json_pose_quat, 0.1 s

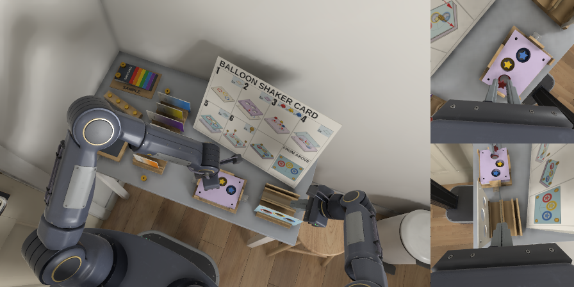R 459 -317 96, -3 50 -86, 100 7 1, 0. L 435 -39 56, 4 -6 -100, -83 -55 0, 18. Base. Camera 177 -126 1109, 33 11 -94, 41 -91 4
{"right": {"position": [0.459, -0.317, 0.096], "rotation": [0.189, -0.659, -0.705, -0.181], "gripper": 0.000}, "left": {"position": [0.435, -0.039, 0.056], "rotation": [0.015, 0.880, -0.473, 0.031], "gripper": 0.018}, "base": [0.000, 0.000, 0.000]}

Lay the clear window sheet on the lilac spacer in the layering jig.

{"left": {"position": [0.430, -0.044, 0.046], "rotation": [0.014, 0.876, -0.481, 0.029], "gripper": 0.000}}
